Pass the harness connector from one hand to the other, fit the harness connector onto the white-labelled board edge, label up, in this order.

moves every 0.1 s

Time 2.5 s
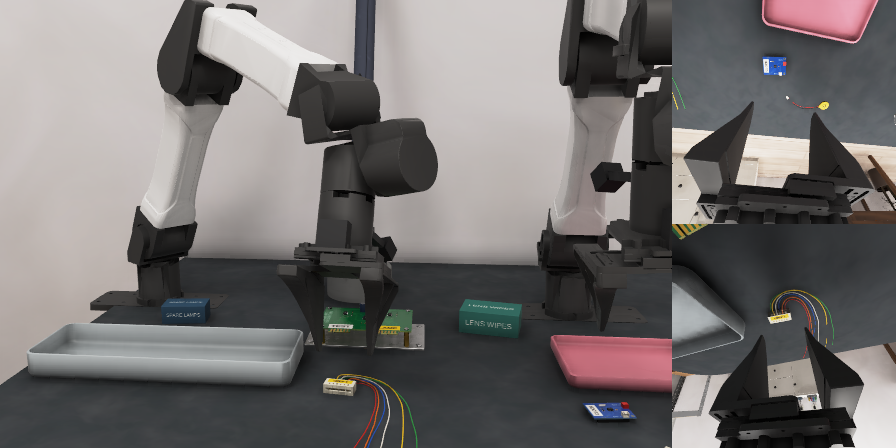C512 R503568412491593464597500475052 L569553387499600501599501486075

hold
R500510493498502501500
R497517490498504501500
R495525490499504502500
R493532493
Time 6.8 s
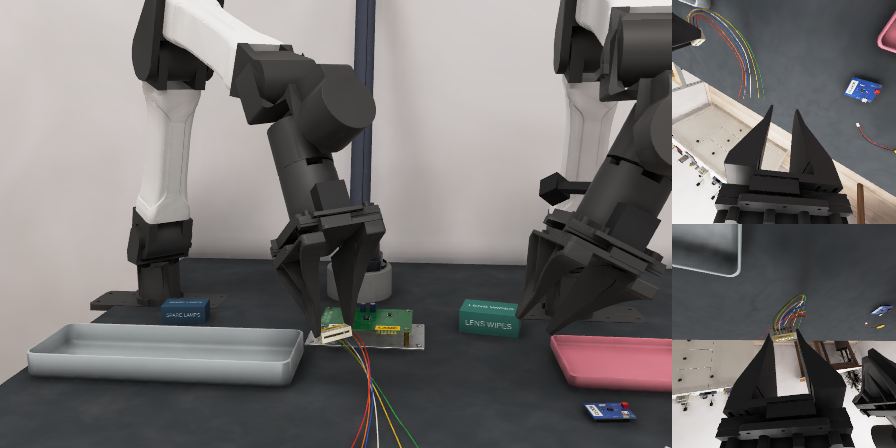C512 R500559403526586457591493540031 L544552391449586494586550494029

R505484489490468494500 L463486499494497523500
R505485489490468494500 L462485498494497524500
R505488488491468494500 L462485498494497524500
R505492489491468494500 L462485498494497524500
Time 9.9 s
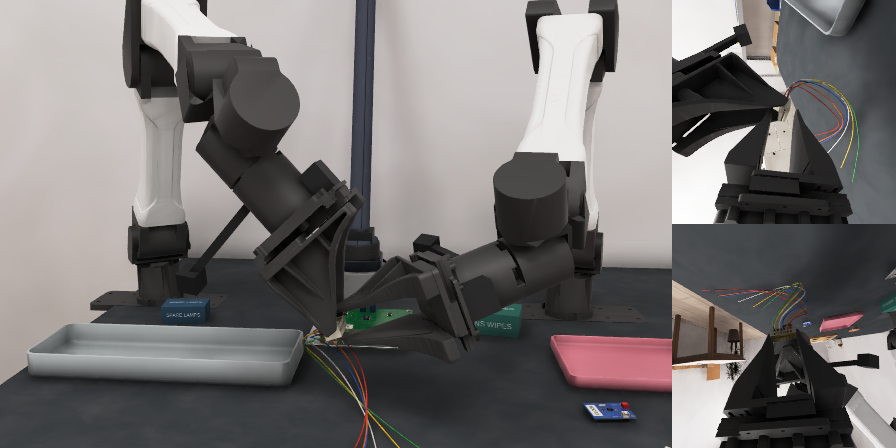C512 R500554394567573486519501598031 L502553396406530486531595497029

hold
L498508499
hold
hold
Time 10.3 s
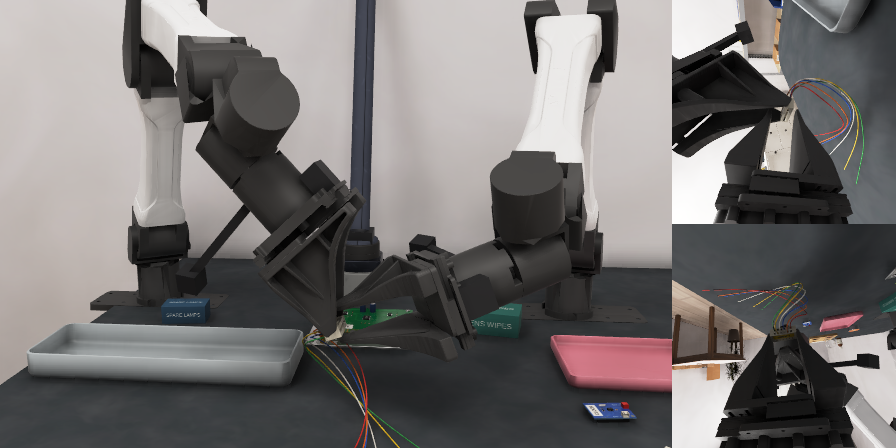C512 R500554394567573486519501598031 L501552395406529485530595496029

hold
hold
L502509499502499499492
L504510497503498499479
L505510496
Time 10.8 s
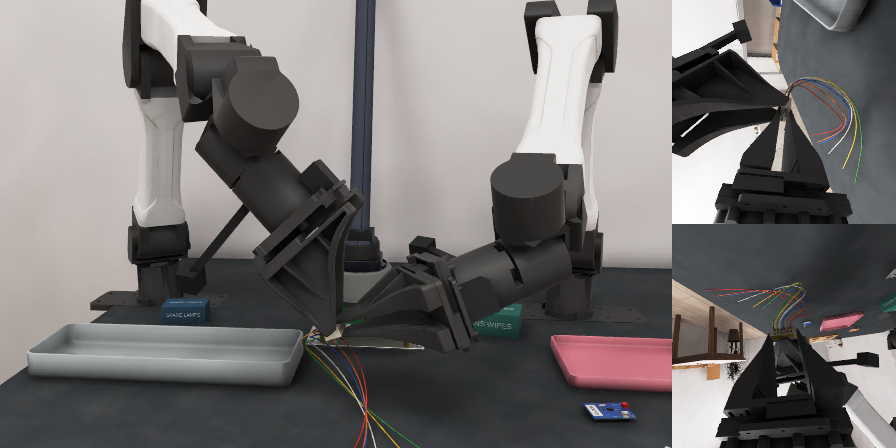C512 R500554393567573486519501598031 L502553394406530484531595496010

L504507498502499500497
hold
L502507499502499500497
L502507499502499500497
L502507499502499500497
L502507499502499500497
L502507499502499500497
R500500500500500500500 L502507499502499500497
L502507499502499500497
L502507499502499499497
L502507499502499499497
R500500500500500500519 L502507499502499499497
L502507499502499500497
hold
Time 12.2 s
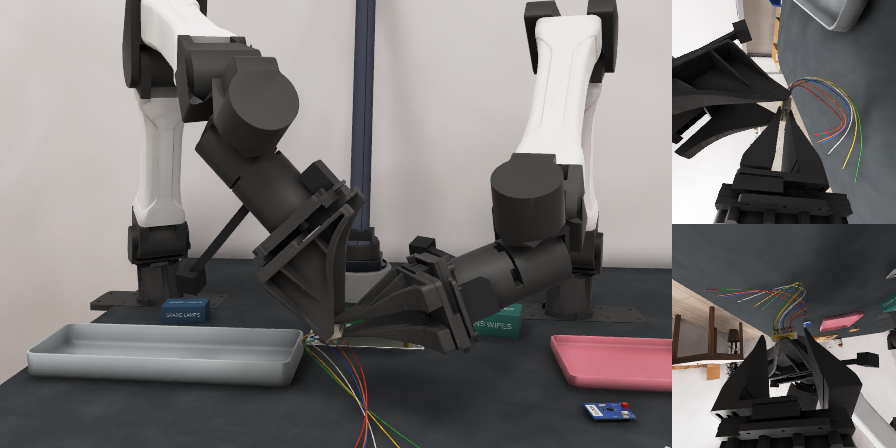C512 R500554394567573486519501598050 L502553394406530484531595496009

hold
R499499500 L502507499502499499497
R490490501500499499500 L502507499502499499497
R478479502 L502507499502499499497
R463469506499499498500 L501508500502494497497
R449460510 L500509502502487495497
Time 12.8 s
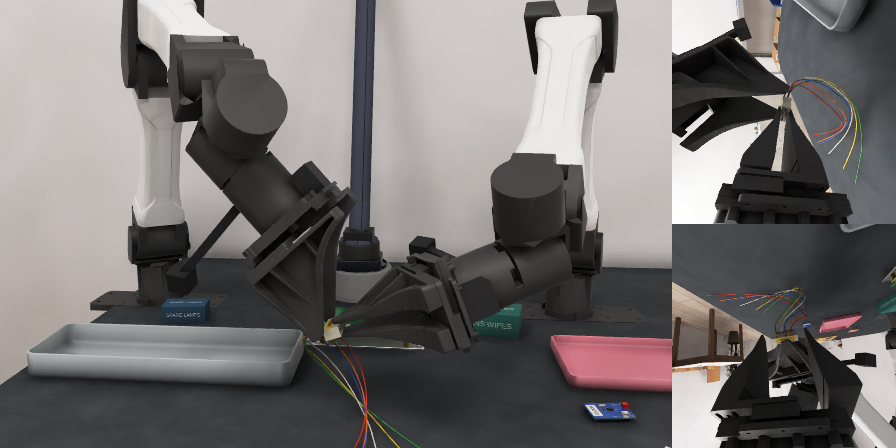C512 R496554394567574488519499598050 L502553394406530483531595497009

R442456514 L499510504502480492497
R440462519 L499506505500476491497
R442473521 L497501501497474491500
R445483522501496499500 L499500494496472492500
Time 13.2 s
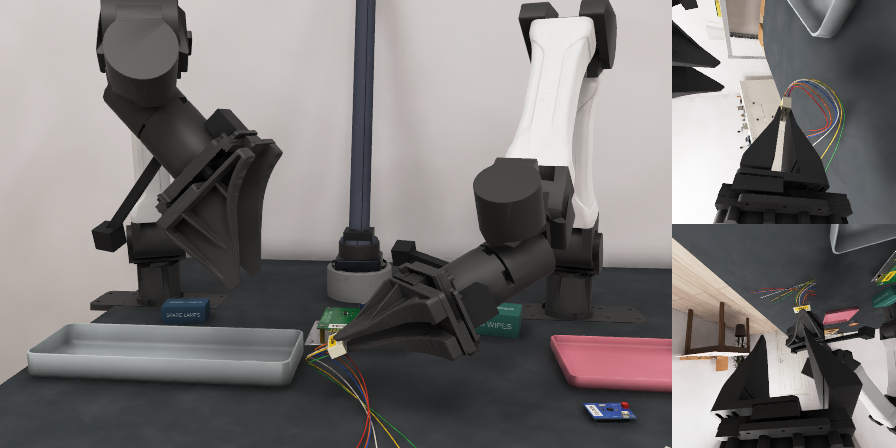C512 R478541394567571481522505597050 L501557398413539471539592506009

R450489521 L502508491497469491500
R456489519501495499500 L505515492500468491497
R469488516500495499500 L507523494501468489500
L508528494501468489500
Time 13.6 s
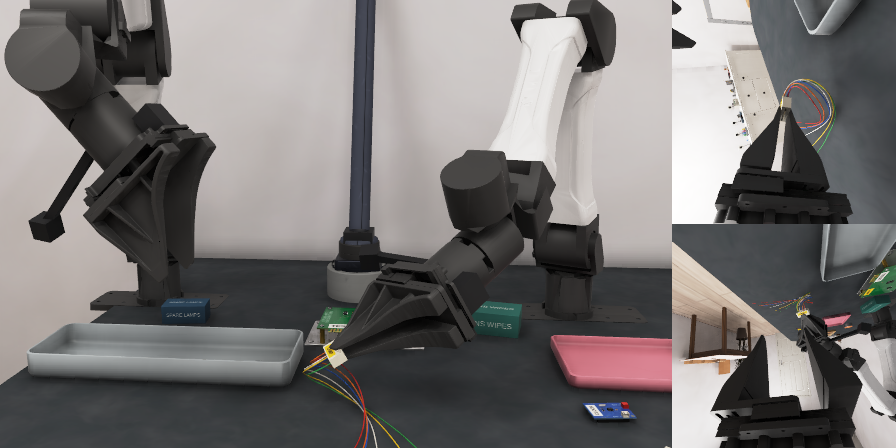C512 R463541397567573484522502598050 L501562399426547452545588515009

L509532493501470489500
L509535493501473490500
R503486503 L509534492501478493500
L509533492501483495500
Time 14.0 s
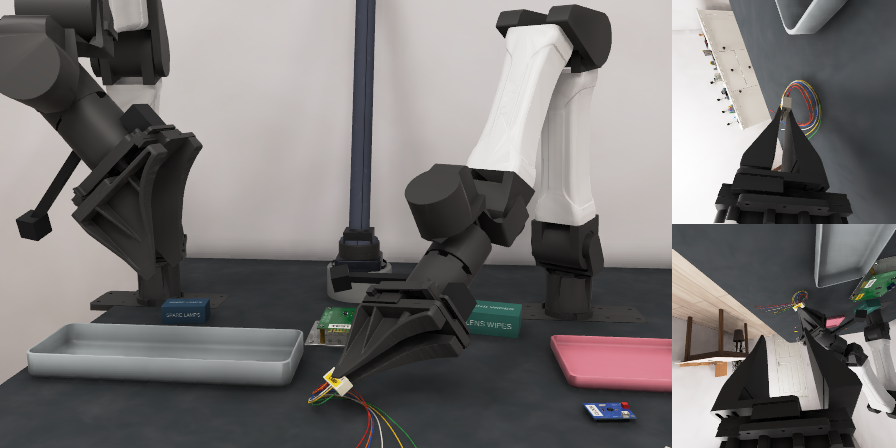C512 R461541399567573486519501598050 L501570400443554439549583527009

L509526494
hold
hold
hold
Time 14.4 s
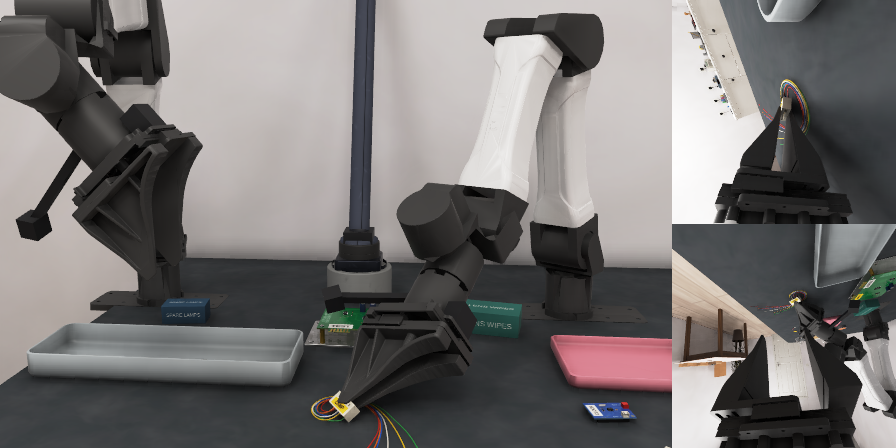C512 R461541399567573486519501598050 L502575398449555434549582531009

hold
hold
hold
hold
L500503501500499499510
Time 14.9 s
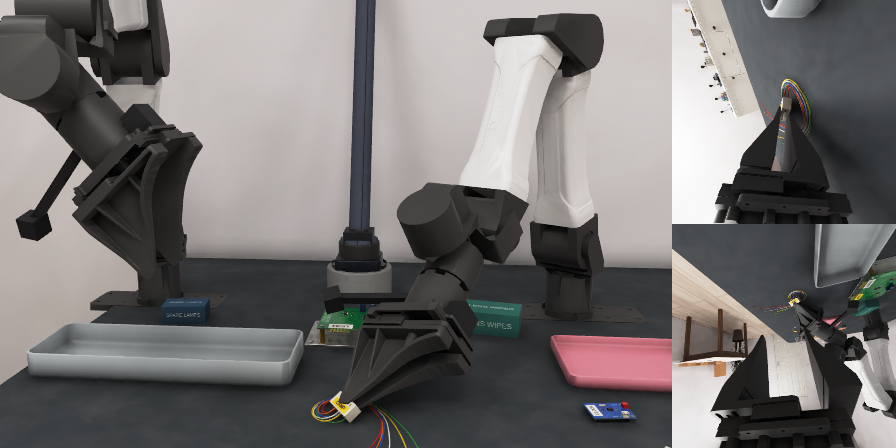C512 R461541399567573486519501598050 L503575397450555433548582531009

L499497499499499500511
L501493498
L504490499500499500504
L509491502
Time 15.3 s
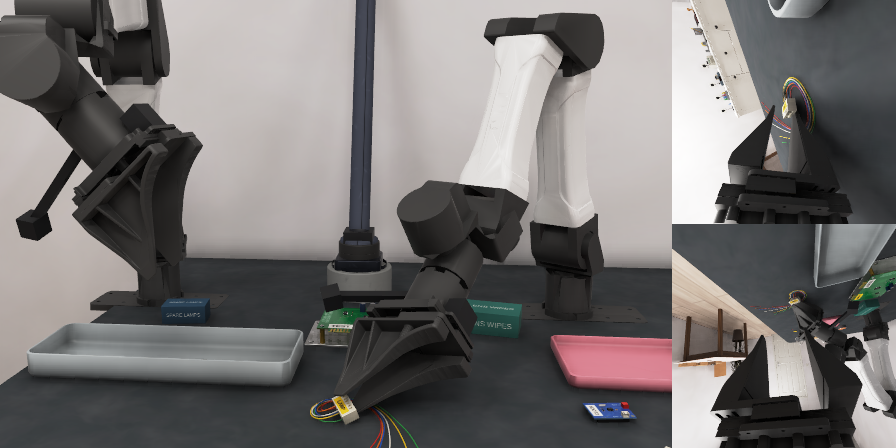C512 R461541399567573486519501598050 L503574397450554433547583531024

L514493505500501499500
L514489506498506497500
L513486507498512494500
L508484506497518490500
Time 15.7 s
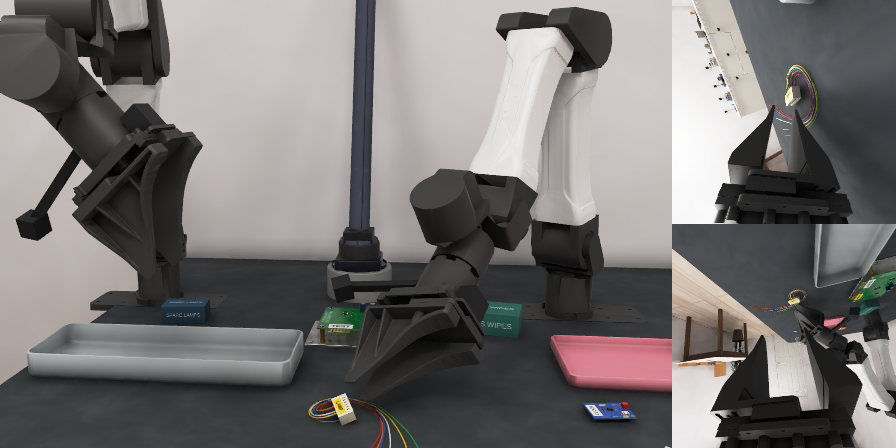C512 R461541399567573486519501598050 L506570397448553433549582528024

L503485506496523487500
L499490505497526485500
L498496505497528483500
L500504507499529482500
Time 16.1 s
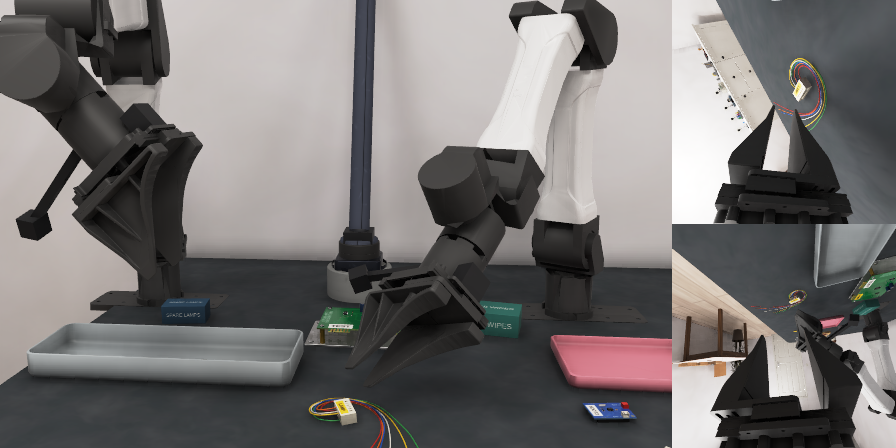C512 R461541399567573486519501598050 L506566397442557442563577513024

L501510509499529480500
L502512509500529480500
L502514510500529480523
L504513510500528481500
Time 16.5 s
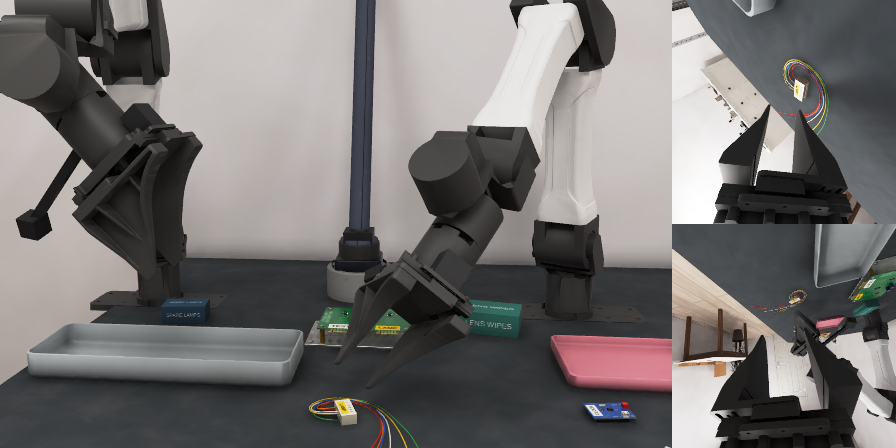C512 R461541399567573486519501598050 L505567397439565454575566494046

L504510509499528481500
L503508508499529482500
L501507509498529482500
L500507510498530482500
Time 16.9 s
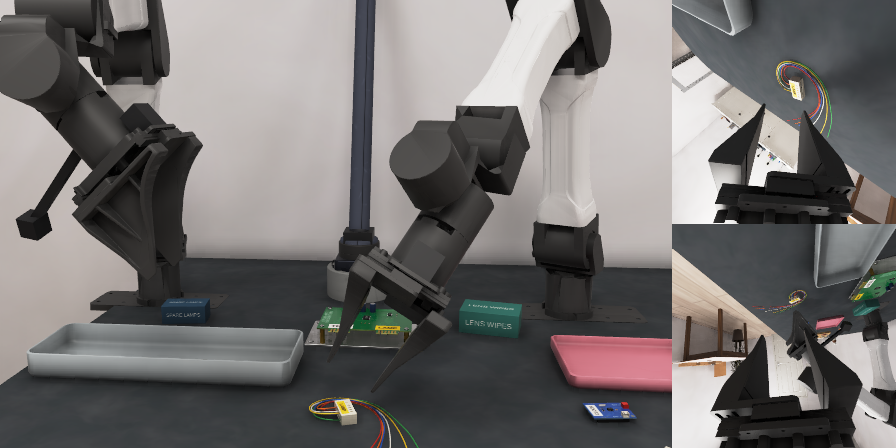C512 R461541399567573486519501598050 L504566397440572465580554472047

L500508512498530482500
L502510511499530481500
L502510510498529480500
L504510508498529480500
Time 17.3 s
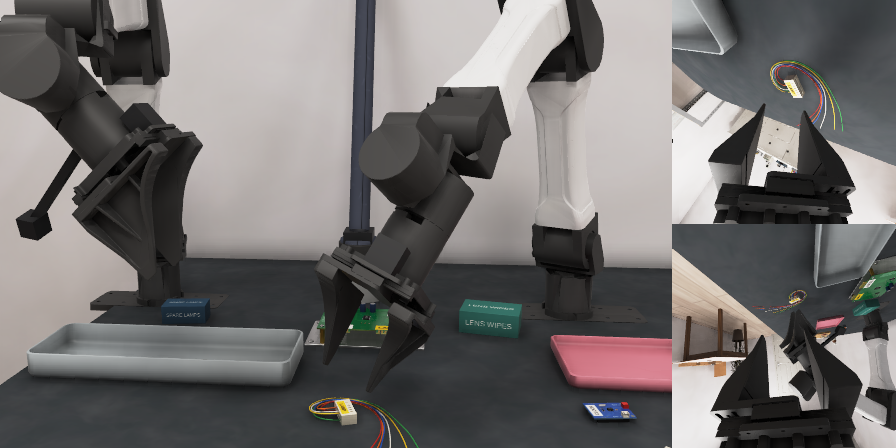C512 R461541399567573486519501598050 L502567397444579476578540451047

L505510507497528479500
L506509506497528479500
L506509505497528479500
L507509505498527480500
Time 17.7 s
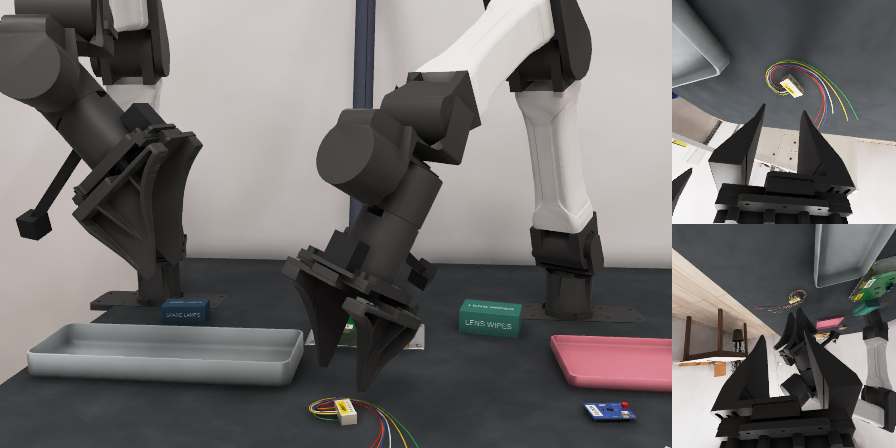C512 R461541399567573486519501598050 L501567397452586484568526432047

L507508505498527480500
L508508505498527480500
L508508505498528480500
L507507504497527480500
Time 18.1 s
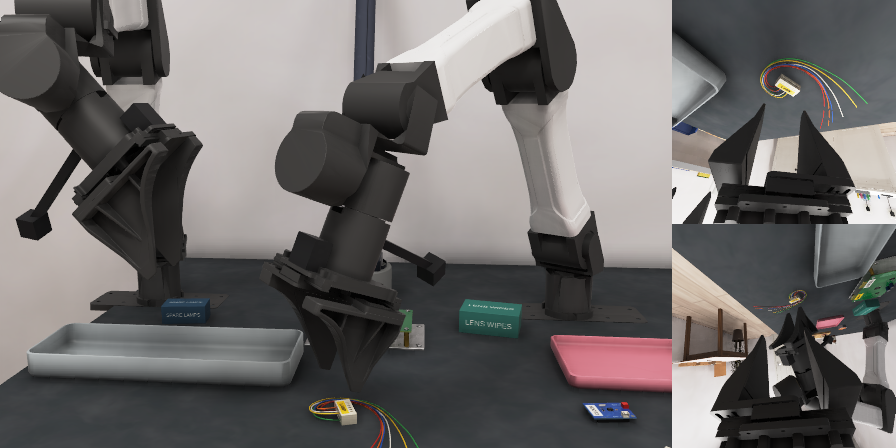C512 R461541399567573486519501598050 L501567396462592491554514417047

L507507504498525481500
L508507504498520484500
L509506503499515488500
L509506503500510491500
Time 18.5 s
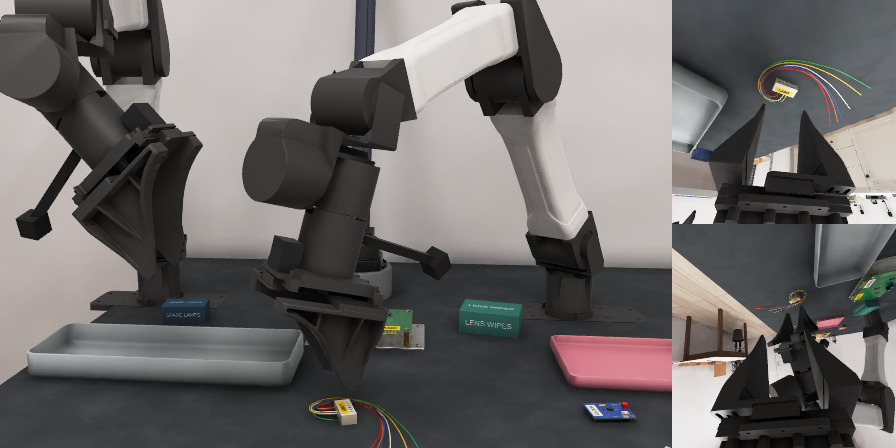C512 R461541399567573486519501598050 L501568397471595493540506409047

hold
hold
hold
hold
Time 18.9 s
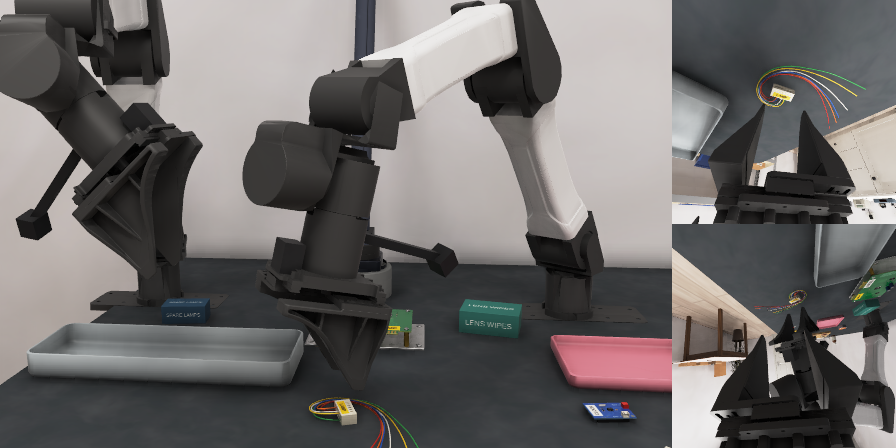C512 R461541399567573486519501598050 L503568397474596495537505407047

hold
hold
L497512497501508501500
L495520496501514504500
L494528497501516504500
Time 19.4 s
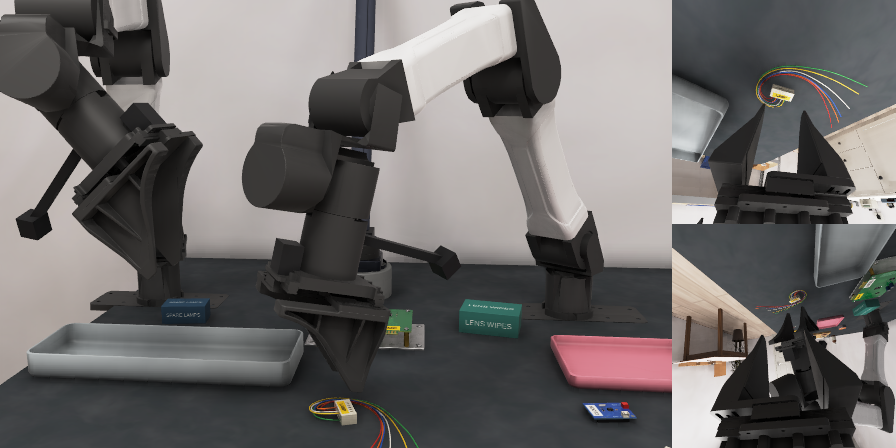C512 R461541399567573486519501598050 L502569397473596496532505405047

L495533500502514504500
L500535503503511501500
L503532504504507500500
hold
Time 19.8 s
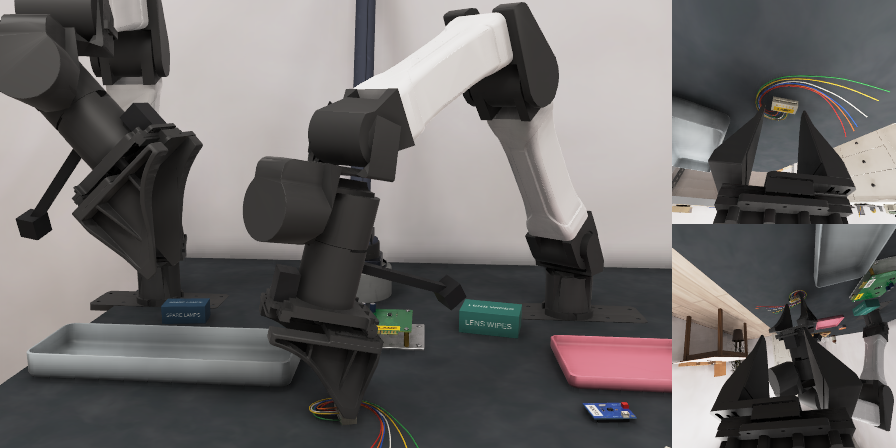C512 R461541399567573486519501598050 L502576398471596500522507403047

L502516501
hold
hold
L502511501502501499500
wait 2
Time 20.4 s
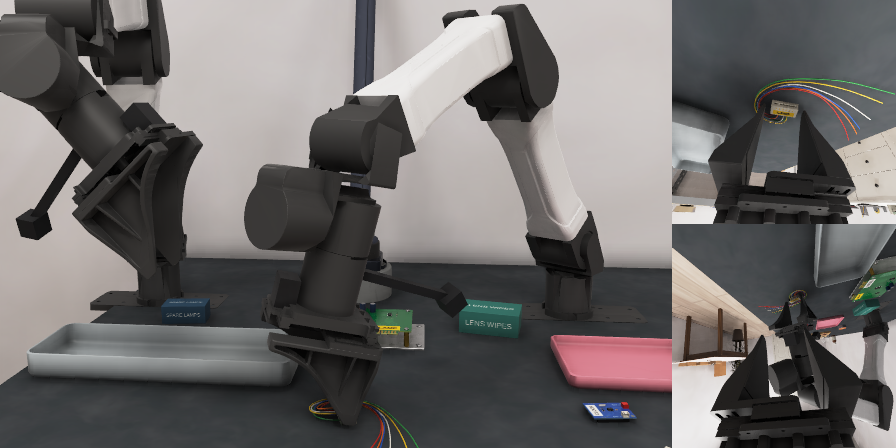C512 R461541399567573486519501598050 L502576398470596500521507402047

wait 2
L503510501502500499460
L503510501502500499460
L503510501502500499460
L503510501502500499490
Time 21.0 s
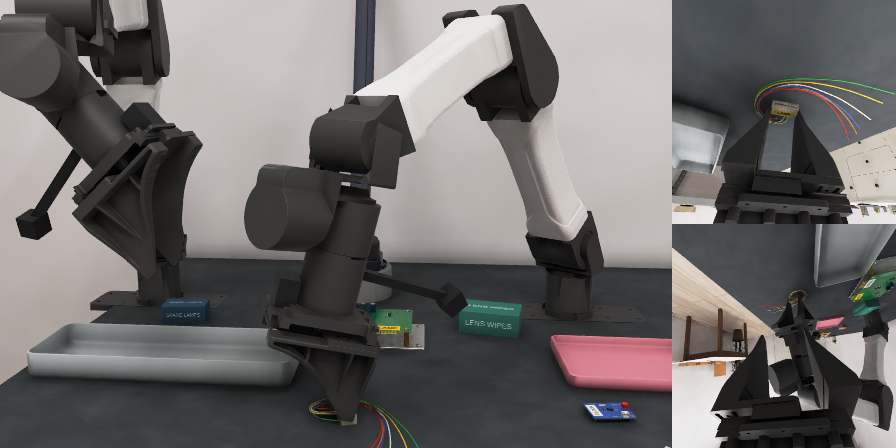C512 R461541399567573486519501598050 L502576398470596500521507402031

L501501503502497499490
L499483508501492499490
L497470514500485499500
L496460521499478500500
L495456525498473500500
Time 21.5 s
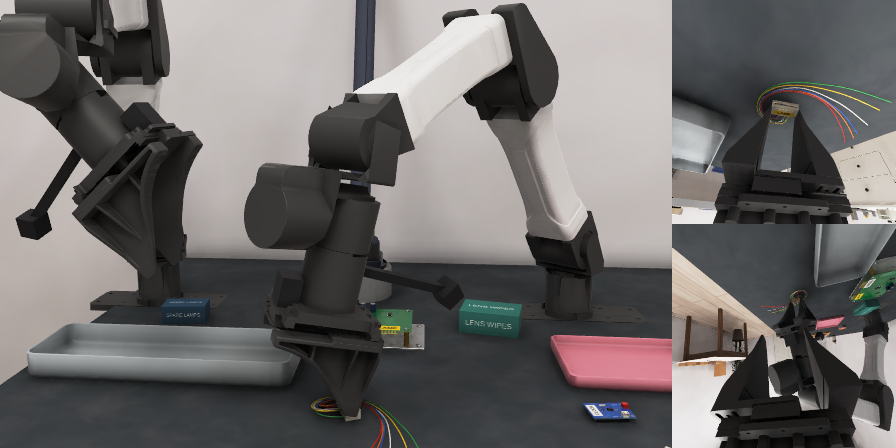C512 R461541399567573486519501598050 L502576399472596500527508404031

L493460527497471501500
L497472529499468500500
L503487530502467498500
L505496529503466497500
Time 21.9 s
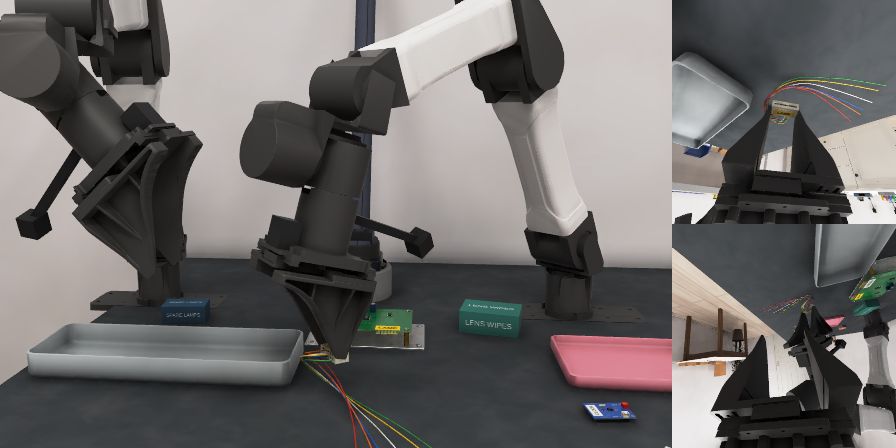C512 R461541399567573486519501598050 L500565408472596491550507414031

L503496527502466498500
L501493527501466499500
L499490527500466500500
L499490527499466500500
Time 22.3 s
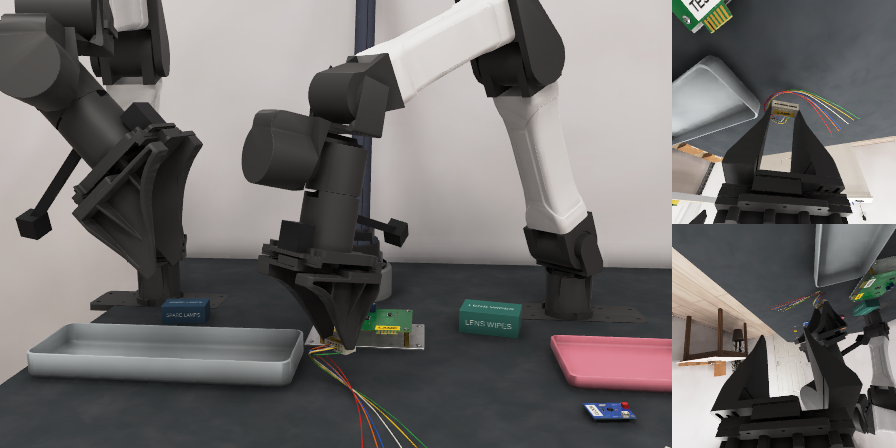C512 R461541399567573486519501598050 L501565416479597488572507431031

L501492527500466499500
L502495527500466498500
L503496526500465498500
L504497526500466498500
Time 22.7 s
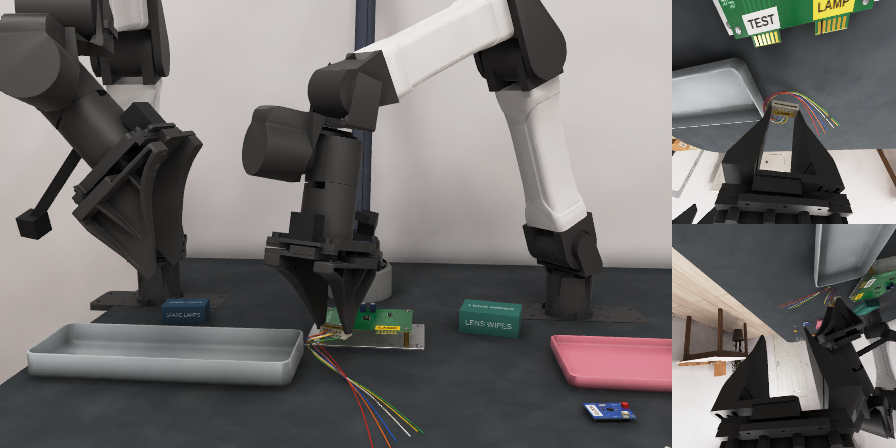C512 R461541399567573486519501598050 L500565424484597483589507454031

L504497525500468498500
L503497521500472499500
L503496515500477499500
L504496510
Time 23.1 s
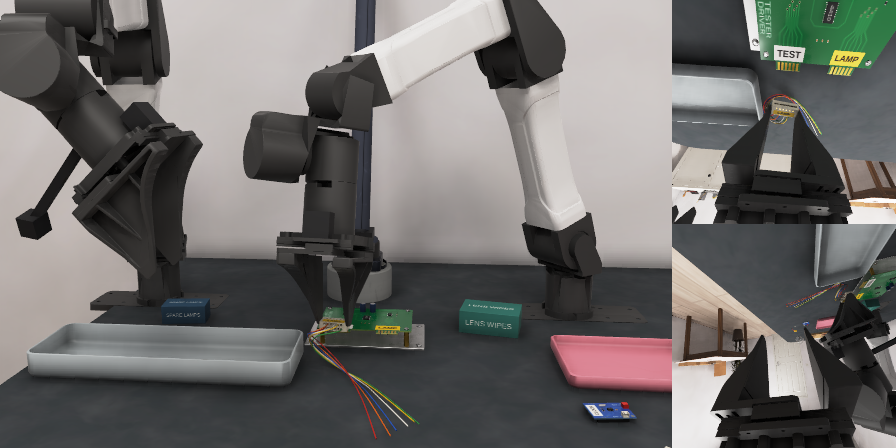C512 R461541399567573486519501598050 L500565430490598482597505475031

hold
hold
L504495503
hold
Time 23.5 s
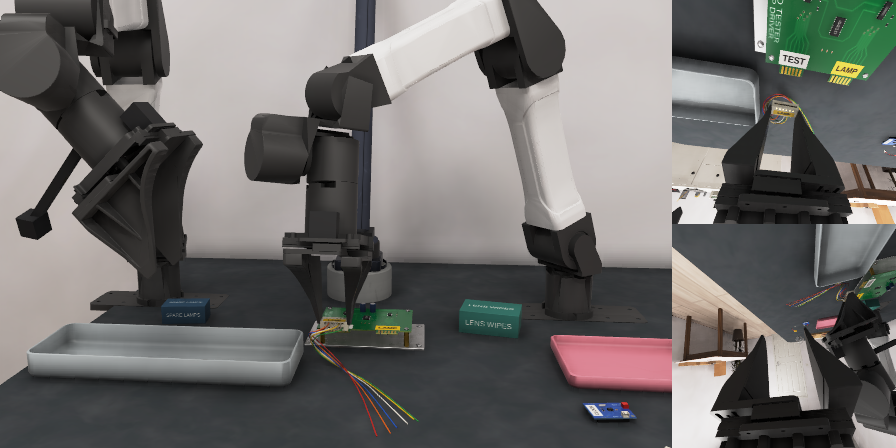C512 R461541399567573486519501598050 L500566431492598481599505485031

hold
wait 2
L502499505498495502500
L501502508497492503500
L501505512497489503500
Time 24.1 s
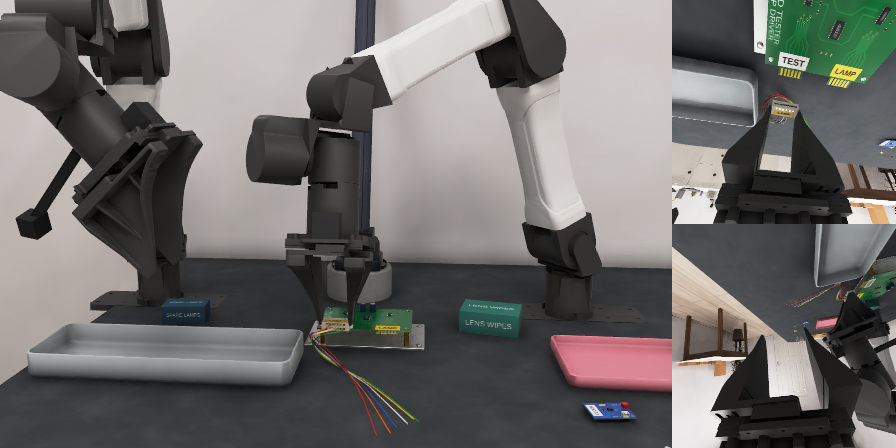C512 R461541399567573486519501598050 L501566431493598481599505487031

L499506513497488503500
L497505511497489503500
L497503509
L498501508498495503500
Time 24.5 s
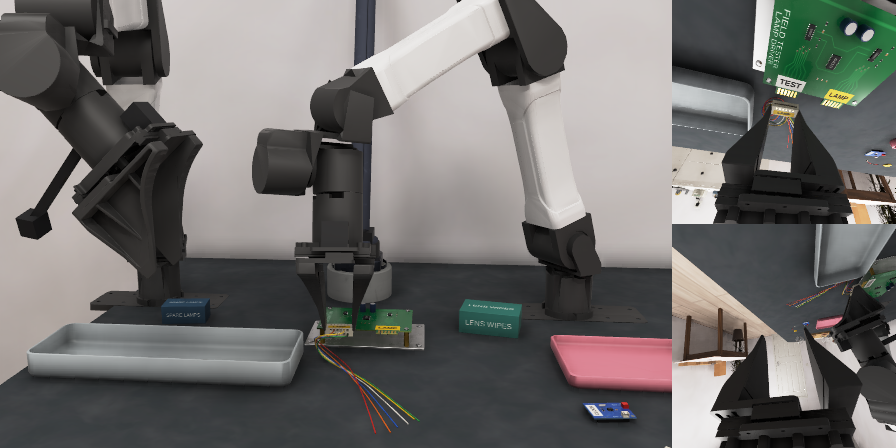C512 R461541399567573486519501598050 L502570436495598480600504496031

L500499509500497502500
L501497510501499502500
L502497511502499502500
hold
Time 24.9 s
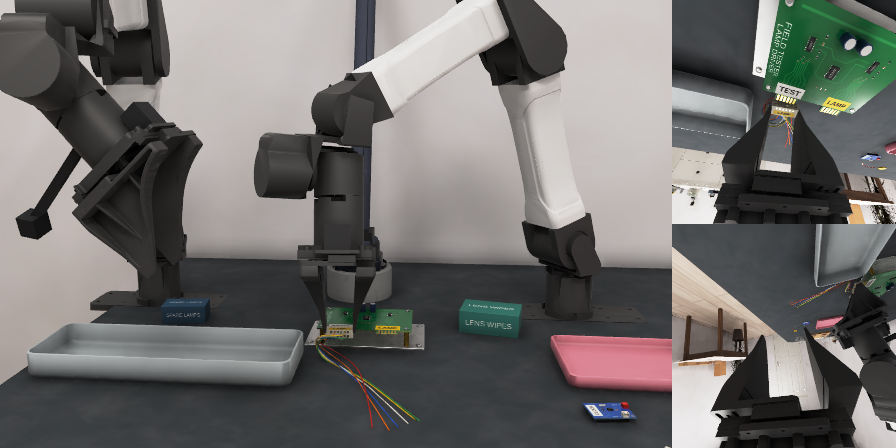C512 R461541399567573486519501598050 L502570437495598480600505498031

L502497511502500501500
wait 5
L499500513505503500500
L498503516508504499500
L502508519510505497500
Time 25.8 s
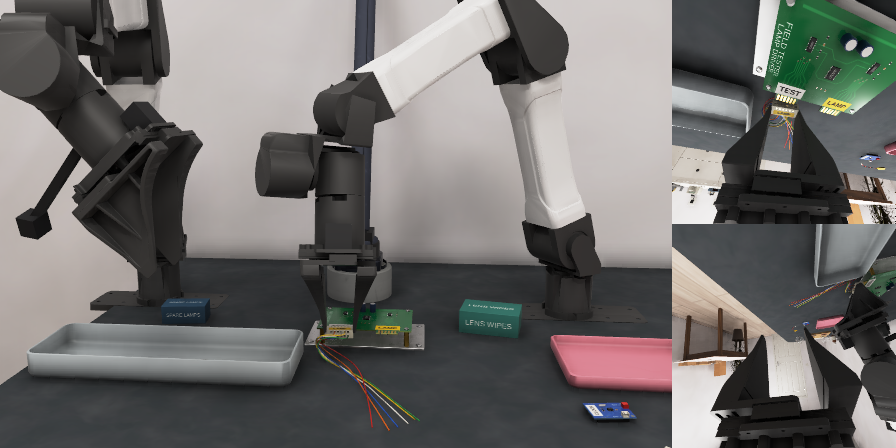C512 R461541399567573486519501598050 L502570438495598480600505499031

L506511522511505496500
L505512523511503496500
L502511523510501497500
L496506522510502500500
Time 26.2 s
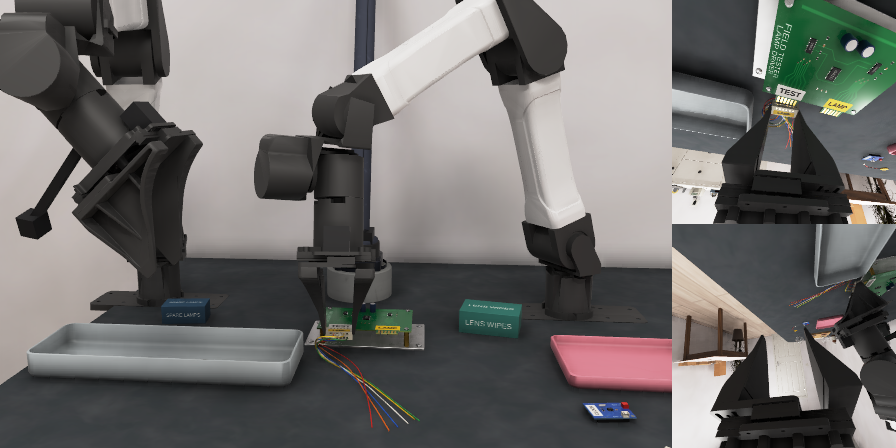C512 R461541399567573486519501598050 L502571438495598480600505497031

L489501521509505502500
L489495521508507504500
L490492521507510506500
L495492522508512505500
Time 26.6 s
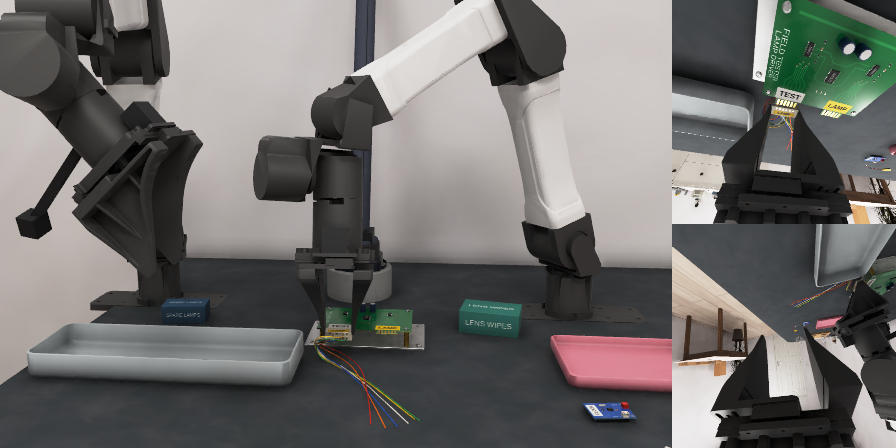C512 R461541399567573486519501598050 L501571438494598481600505495031

L500493524509514503500
L504494527510513501500
L507495529511511500500
L507495530
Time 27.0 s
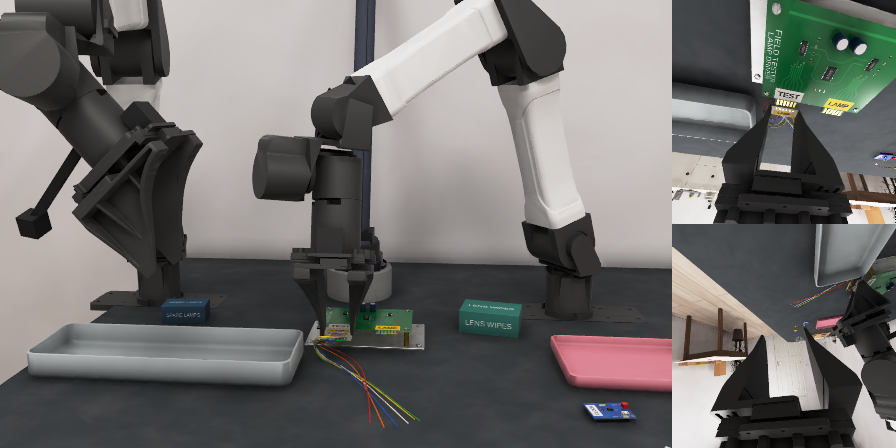C512 R461541399567573486519501598050 L501571439493598482599505488031

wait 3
L507495529511505499500
hold
hold
L512495538514504497500
L517495548518504495500
L522495559522504493500
L526494569527505491500
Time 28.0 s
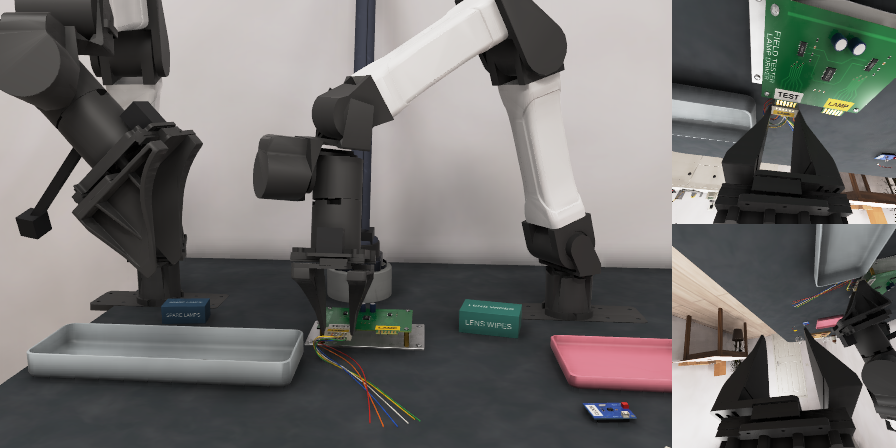C512 R461541399567573486519502598050 L502571439493598482599505487031

L530492580531506489500
L535490589536507487500
L538488596539507486500
L541487601542508485500
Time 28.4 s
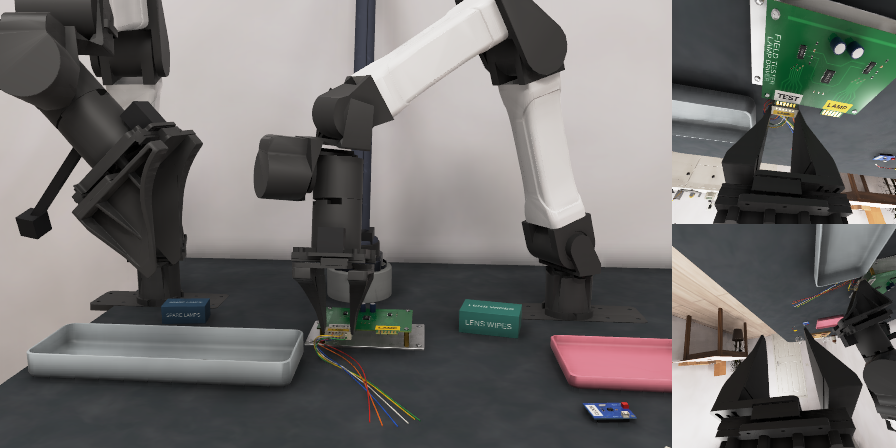C512 R461541399567573486519502598050 L502571440493598483599505487031

L542486602
L541486598
L538488590538507487500
L534490581534507488500
L530492572530506490500
L526494564526506491500
L522494555522505493500
L518495546518504495500
L515496538515504496500
L511496530511503498500
L507496521507502499500
L504495512503501500500
L500494503499500502500
L497493493495499503500
L493491479489497505500
L490489467484495506500
L489488465484495507500
L489488469485496506500
L494491485491498504500
L498493500497500502500
L500493503499501502500
hold
L500493501
hold
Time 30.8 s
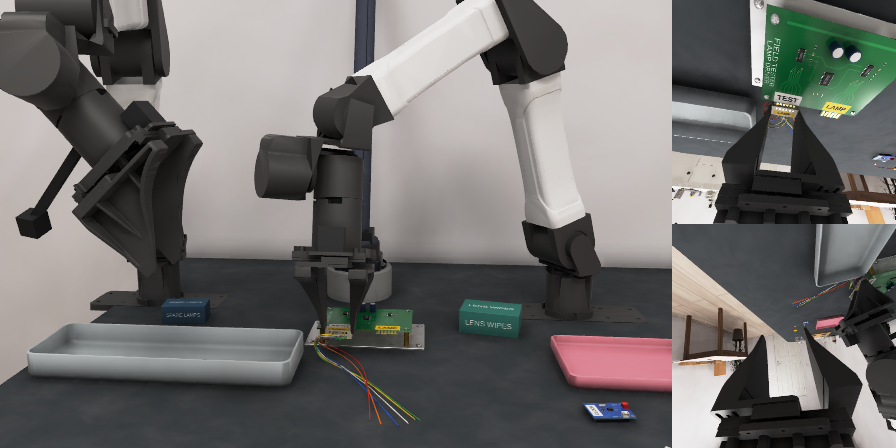C512 R461540399567573486519502598050 L501571439492598481599505488031

L500493501499500502515
hold
hold
hold
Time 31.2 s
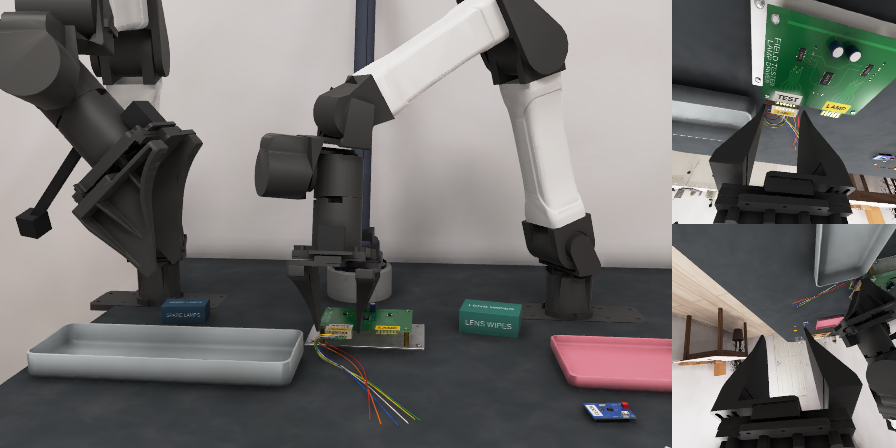C512 R461540399567573486519502598050 L501571439492598481599506488046

L500492500
L500479496
L500464490500500502500
L498449483501500502500
L496439477501500502500
